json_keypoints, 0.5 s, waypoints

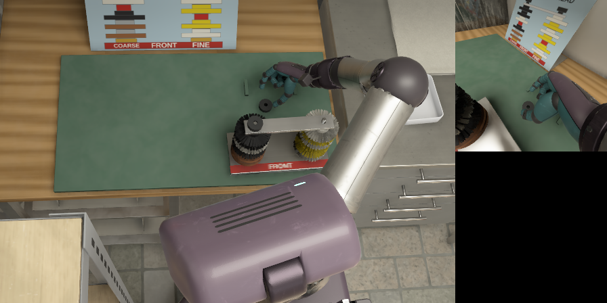R 555 -73 95, -22 44 -87, 90 43 -1, 30, tips 15 16 125, 15 78 126, 7 43 74, -10 40 66, -22 39 59. Base. Camera -134 249 1411, 37 -13 -92, -15 -99 8
{"arm": {"points": [581.0, -126.4, 199.2, 532.1, -84.1, 95.1, 577.4, -62.7, 94.6], "thumb": [14.9, 15.6, 124.6], "index": [15.0, 78.3, 125.7], "middle": [6.6, 43.2, 74.4], "ring": [-10.2, 39.7, 65.6], "little": [-21.8, 39.2, 59.1]}, "base": [0.0, 0.0, 0.000]}

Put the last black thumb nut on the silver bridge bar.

{"arm": {"points": [583.0, -128.9, 134.8, 535.0, -84.8, 31.0, 580.5, -64.2, 30.7], "thumb": [15.1, 15.9, 124.5], "index": [15.8, 78.3, 125.8], "middle": [6.6, 43.2, 74.5], "ring": [-10.2, 39.8, 65.7], "little": [-21.4, 39.9, 59.0]}, "base": [0.0, -0.1, 0.000]}
